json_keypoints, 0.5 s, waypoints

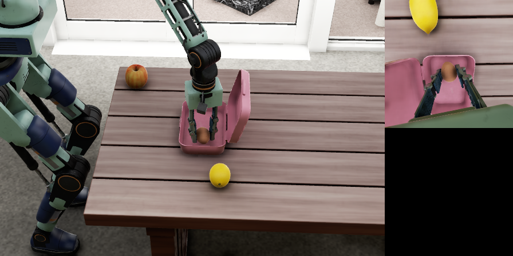R 588 -223 48, -1 0 -100, -97 -25 0, 40. Camera 622 -1416 1155, -4 74 -67, 100 5 -1
{"arm": {"points": [588.6, -223.7, 168.1, 617.1, -215.8, 48.0, 558.7, -230.7, 48.3]}}

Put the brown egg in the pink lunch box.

{"arm": {"points": [588.2, -223.6, 150.1, 616.0, -216.1, 30.1, 559.8, -230.5, 30.2]}}
